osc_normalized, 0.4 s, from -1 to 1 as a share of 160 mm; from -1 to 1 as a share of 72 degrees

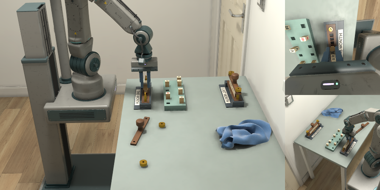R 337 -120 856, 0 0 -100, -100 -1 0, 17. Camera 405 -1619 1594, -5 88 -47, 100 3 -4

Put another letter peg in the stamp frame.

[-0.001, 0.000, -0.063, 0.000, 0.000, 0.000, 1.00]
